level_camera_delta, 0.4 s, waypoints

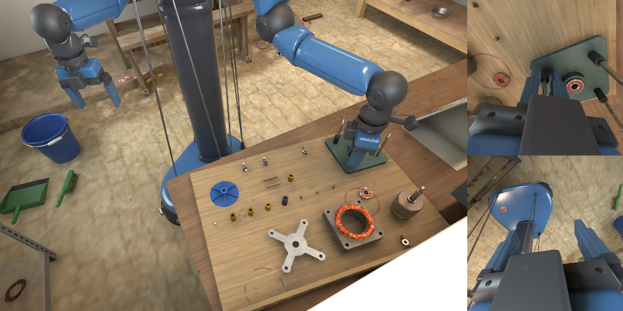R -415 477 586, 0 100 0, -100 0 -3, 94. L 287 582 433, 0 100 0, 28 0 96, 23. Base. Camera 635, -5 79 62, 100 6 0

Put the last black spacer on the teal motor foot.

R500500500 L499434500500500500500 B500500500
